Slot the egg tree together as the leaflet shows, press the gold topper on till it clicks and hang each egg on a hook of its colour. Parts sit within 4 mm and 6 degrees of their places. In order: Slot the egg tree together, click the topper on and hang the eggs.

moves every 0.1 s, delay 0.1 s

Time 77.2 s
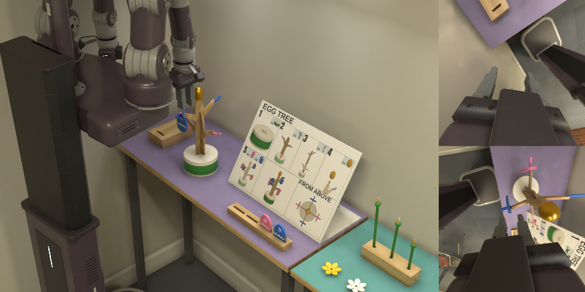C533 R473770719500600501572500569025e466649691 L408764755500600500498500400061e405637749

R536520459
R536520459499501499500
R536521459
R535522459e533519480 Le500500501
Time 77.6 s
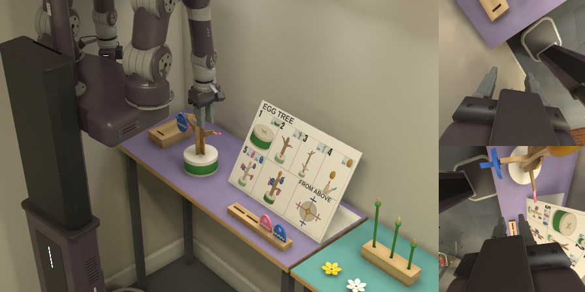C533 R488778703499600501573500569028e479653687 L408764755500600500498500400061e405637749

R535522459500501499500e532521476 Le501500502
R534522459e531521473 Le501500502
R533523459500501499500
R532525458500501499500
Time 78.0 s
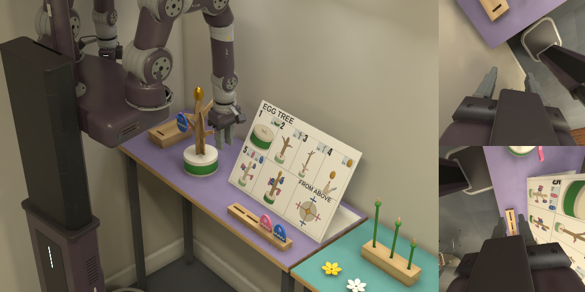C533 R503788686499600501573500568028e493662677 L408764755500600501498501400061e405637749

R531527457500501499500
R529528457500502499500
R526529458
R524531458
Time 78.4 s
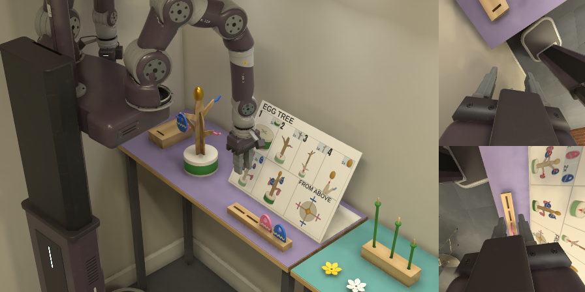C533 R516799670499600501575500566028e504673663 L408764755500600501498501400061e406637749

R520531460499501499500
R516528465
R511521475499501499500
R506513484
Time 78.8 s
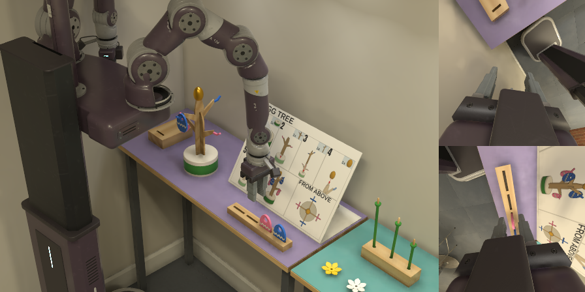C533 R526812654499600501575500566028e511687651 L408764755500600501498501400061e406637749

R502505491
hold
R498500499
hold
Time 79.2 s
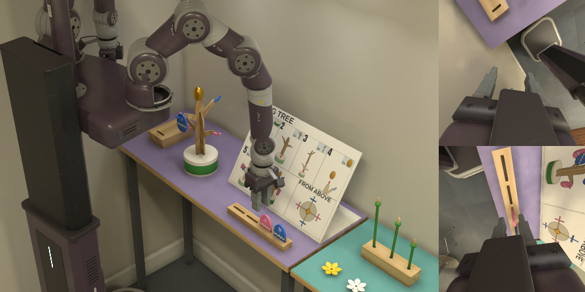C533 R528816650499600500576500565028e513690648 L408764755500600501498501400061e406637749

hold
hold
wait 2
R498498500
hold
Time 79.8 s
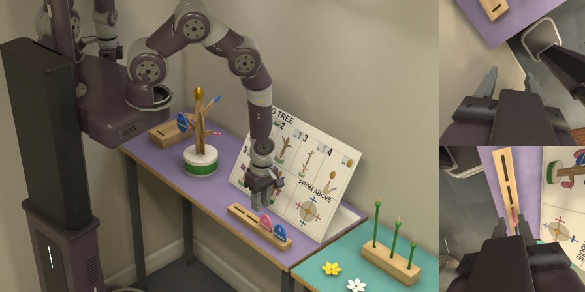C533 R527816650500600500576500565028e513691648 L408764755500600501498501400061e406637749

hold
hold
R499504501
R499510501500500499494
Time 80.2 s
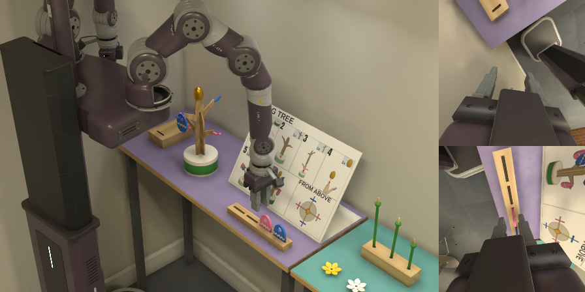C533 R527816650500600500576500565028e512690648 L408764755500600501498501400061e406637749

R499517501
R499521500500500500497
R499519500
R499513500
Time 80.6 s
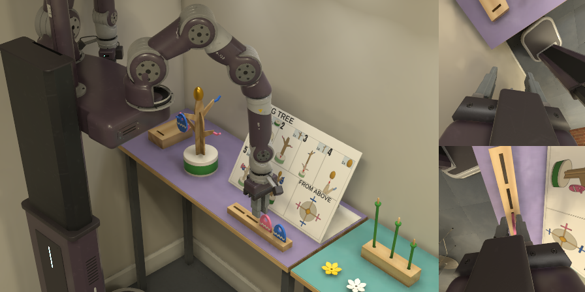C533 R527824650499600500576500565020e513697648 L408764755500600501498501400061e406637749

R499505500
hold
hold
R499499500500500500480
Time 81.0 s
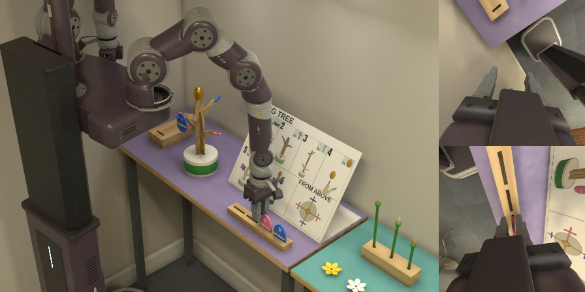C533 R527826650500600500576500565020e513701648 L408764755500600501498501400061e406637749

hold
hold
hold
hold
hold
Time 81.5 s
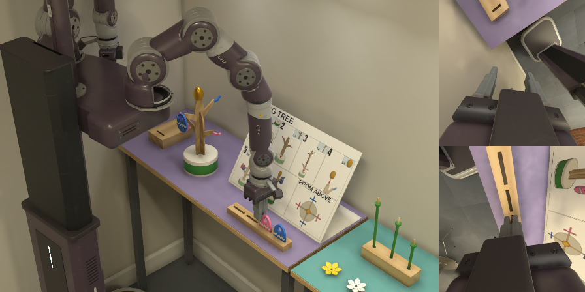C533 R527826651500600500576500565005e513701648 L408764755500600501498501400061e406637749

R499493499
R498486500501501499500
R497480506501504500500
R495477514500509500500
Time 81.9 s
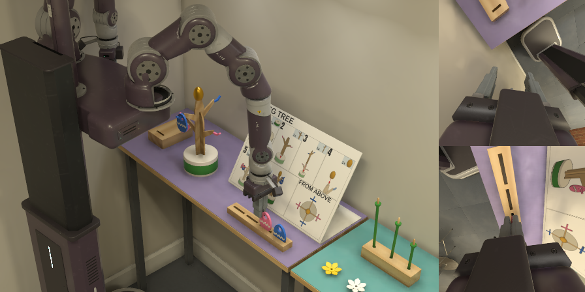C533 R527823651500600501577499564005e513698648 L408764755500600501498501400061e406637749

R491475527500517500500e495476523
R488475539500525501500e492476532 Le500500500
R486476546500529501500
R485478549501530501500
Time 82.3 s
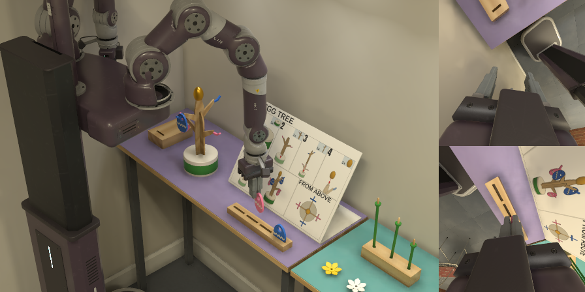C533 R523812664501600500592499539005e511688657 L408765755500600501498501400061e406637750

R484480550501530501500e485481540 Le500499499
R484482551501530501500e477485537
R485483552500530501500e473488534
R485484553500531500500
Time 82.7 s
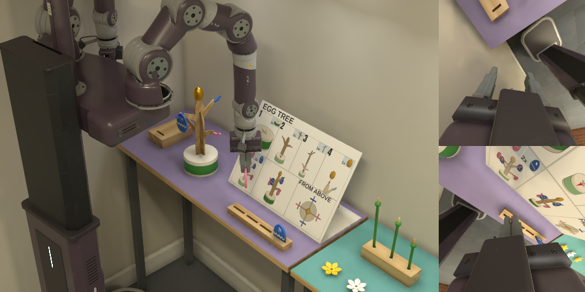C533 R516804685500600500600500496005e507679675 L408764755500600501498501400061e406637749

R484484553501532500500
R483485552501532501500
R485486548501530501500
R487488542501527501500
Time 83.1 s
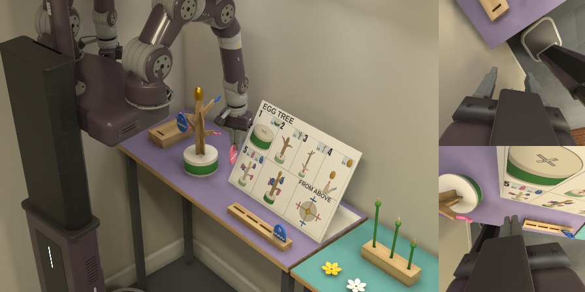C533 R510798707501600499587499451005e496675688 L408764755500600501498501400061e406637749

R490491531501521501500
R494494519501513501500
R497497509501506500500
hold
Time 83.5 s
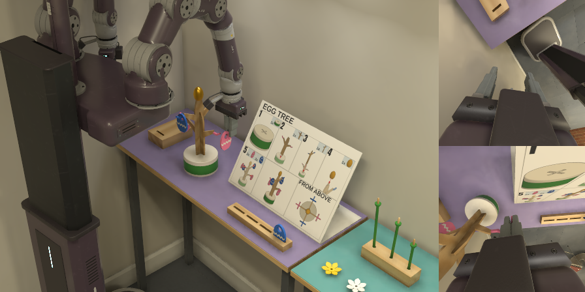C533 R507795719500600500571499430005e490674695 L408765755500600500498500400061e406637749

hold
R500499499
hold
hold
hold
hold
R500499499
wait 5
R497500501500501500500
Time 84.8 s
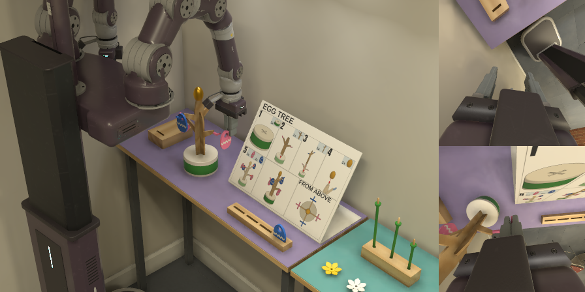C533 R507795719501600500571499430005e490674695 L408764755500600500498500400061e406637749

R493500504
R491501506500501500500
R491502507500501501500
R492503506
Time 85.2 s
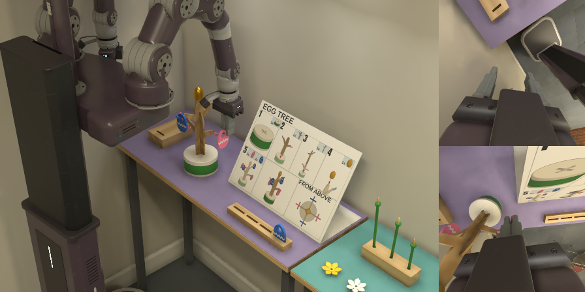C533 R504795721501600500570499428005e488674697 L408764755500600501498501400061e406637749

R493503506
R493504505
R493505505
R493504506
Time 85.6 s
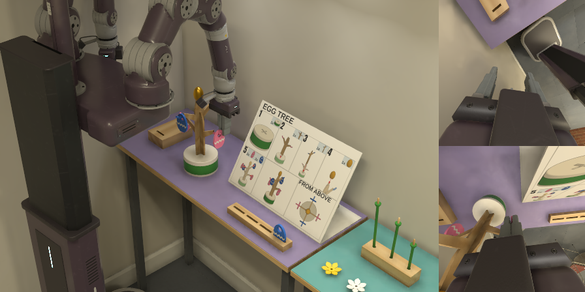C533 R501797724500600499570500428005e487676699 L408764755500600501498501400061e406637749

R493503505
R495503503
R497502502
R499501501
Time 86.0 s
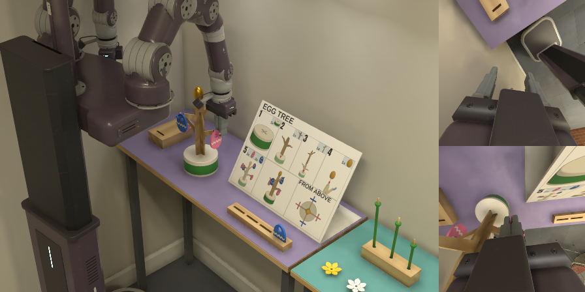C533 R499799726500600499570500428005e485678700 L408764755500600500498500400061e406637749

hold
hold
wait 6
R500500498
R500500498500501500500
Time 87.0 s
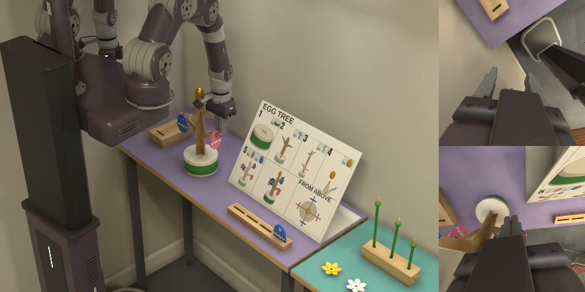C533 R499799727500600500570500428005e485679701 L408764755500600500498500400061e406637749

R500500498
hold
hold
hold
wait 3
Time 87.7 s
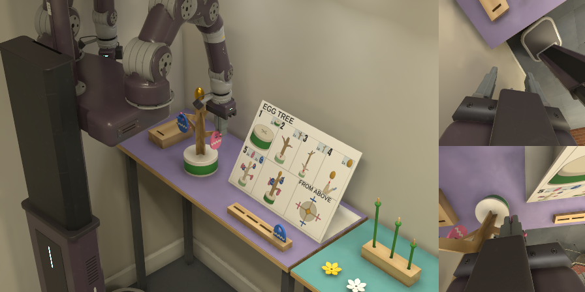C533 R499800726500600500569500428005e485679701 L408764755500600500498500400061e406637749

R499499499500500500512
hold
hold
hold
hold
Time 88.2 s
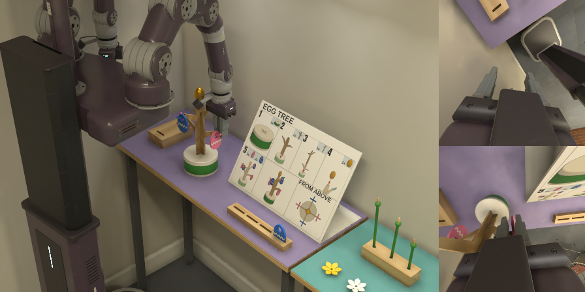C533 R499800726500600499569500428017e485679701 L408764755500600500498500400061e406637749

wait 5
R502494501
R506487502501500500503
R513482498501499500500
R520481491500497500507
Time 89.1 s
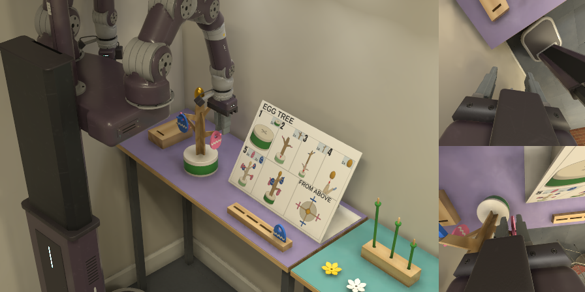C533 R501796727500600500569500428020e485677700 L408764755500600500498500400061e406637749

R526486479500493500500
R529493466500489499500
R526501456500483499500
R522508451500477499500
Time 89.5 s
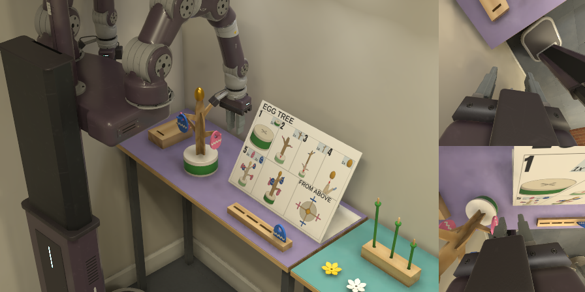C533 R512791717500600501578501437027e492672694 L408764755500600500498500400061e406637749

R519513448499474499500
R516515447499473499500
R515516446499472499500
R515516446499472499500
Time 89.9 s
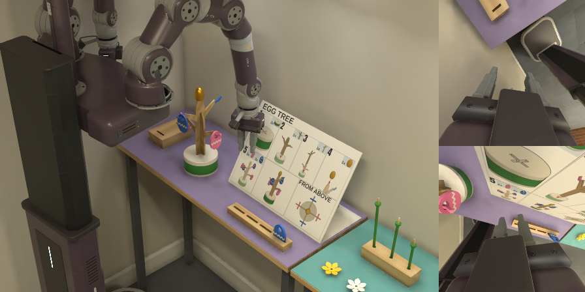C533 R520797695500600501596501472027e501673682 L408764755500600500498500400061e406637749

R516515447499473500500
R515515447499473500500
R515516446499472499500
R515517446499473499500
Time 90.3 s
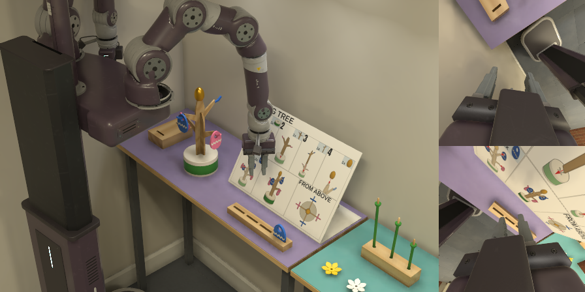C533 R527804673499600501599501512027e510678667 L408764755500600500498500400061e406637749

R515516447499473499500
R514516447499474499500
R513516450499476499500e506519463
R511515456499479499500
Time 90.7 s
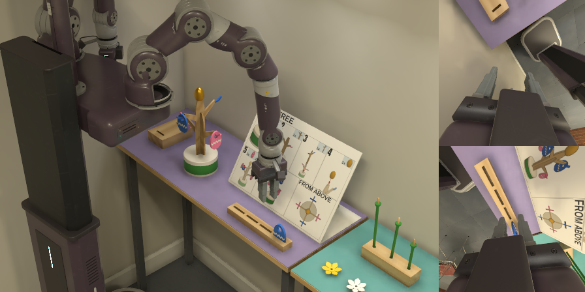C533 R534811651499600501587501549027e516686650 L408764755500600501498501400061e406637749

R507510468499485499500
R505506480499491499500
R502503491
hold
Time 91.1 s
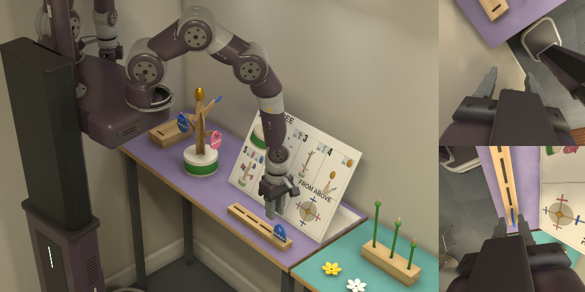C533 R537816639499600501576500565027e517691639 L408764755500600501498501400061e405637748

hold
hold
R499499499
hold
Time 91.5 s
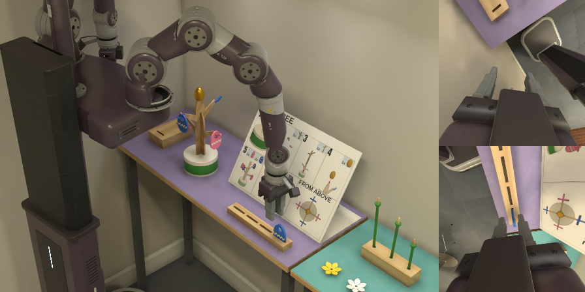C533 R537816639499600501576500565027e517692639 L408764755500600501498501400061e405637749

R499500500
R499504500
R500510500500500500496
R500517500
